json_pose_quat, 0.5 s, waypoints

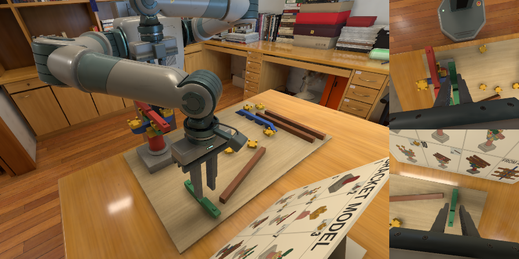R 756 -234 829, -1 0 -100, 3 -100 0, 30. L 464 -177 978, 0 1 -100, 3 100 1, 17. Base. Camera 1012 -413 1223, -70 45 -56, 58 81 -7
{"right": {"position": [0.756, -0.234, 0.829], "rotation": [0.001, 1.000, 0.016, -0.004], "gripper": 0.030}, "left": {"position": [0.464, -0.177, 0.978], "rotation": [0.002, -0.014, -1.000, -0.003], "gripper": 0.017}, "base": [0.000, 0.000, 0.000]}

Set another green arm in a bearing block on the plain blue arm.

{"right": {"position": [0.756, -0.233, 0.806], "rotation": [0.001, 1.000, 0.018, 0.001]}, "left": {"position": [0.466, -0.185, 0.964], "rotation": [0.000, -0.014, -1.000, 0.001], "gripper": 0.009}}
